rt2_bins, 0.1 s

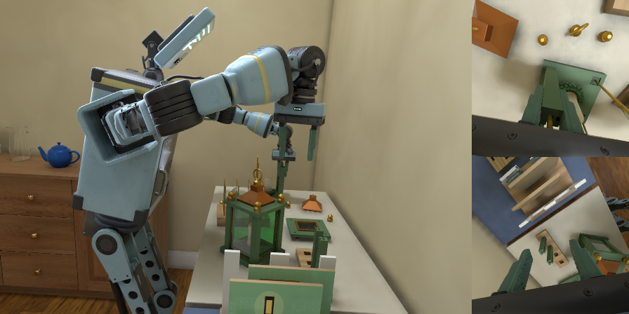R 476 -399 445, 1 0 -100, -93 36 -1, 56. L 554 445 150, 1 0 -100, -100 1 -1, 22. Base. Camera 346 -1196 622, -1 97 -24, 100 3 5

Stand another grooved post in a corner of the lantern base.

0 128 128 128 128 128 128 125 128 128 128 128 128 128 168 128 128 128
